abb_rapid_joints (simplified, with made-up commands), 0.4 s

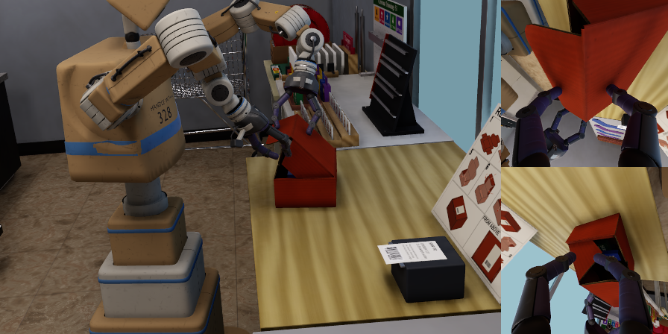R joints 131 30 -115 139 -55 -20 47, 403 -143 160, 55 28 -78, -75 58 -33, 27, tips 0 -21 146, 0 22 146. L joints 118 6 -115 69 -51 53 -8, 431 22 177, -22 -45 -87, 97 -2 -23, 70, tips 0 43 146, 0 -44 147. Torso joints 424. Base. Camera 510 -1633 669, -11 93 -34, 99 10 -7
T_ROB_R: MoveAbsJ [130.7,30.3,-115.4,139.1,-55.5,-20.0,47.3], v10, fine, tool0;
T_ROB_R: g_MoveTo 26.6;
T_ROB_R: Set_thumb [0.0,-21.1,146.0];
T_ROB_R: Set_index [0.0,22.1,146.4];
T_ROB_L: MoveAbsJ [118.3,6.5,-114.9,69.3,-51.0,53.1,-8.4], v10, fine, tool0;
T_ROB_L: g_MoveTo 69.7;
T_ROB_L: Set_thumb [0.0,42.6,146.3];
T_ROB_L: Set_index [0.0,-43.8,146.7];
Set_torso [424.4];
Set_base [0.0,0.0,0.0];

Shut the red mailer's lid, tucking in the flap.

T_ROB_R: MoveAbsJ [125.4,59.4,-116.6,117.7,-43.8,12.6,-11.0], v300, fine, tool0;
T_ROB_R: g_MoveTo 24.9;
T_ROB_R: Set_thumb [0.0,-21.0,146.0];
T_ROB_R: Set_index [0.0,20.2,146.7];
T_ROB_L: MoveAbsJ [118.5,15.1,-110.4,92.3,-46.3,29.5,-1.5], v300, fine, tool0;
T_ROB_L: g_MoveTo 70.3;
T_ROB_L: Set_thumb [0.0,44.7,146.2];
T_ROB_L: Set_index [0.0,-42.6,146.6];
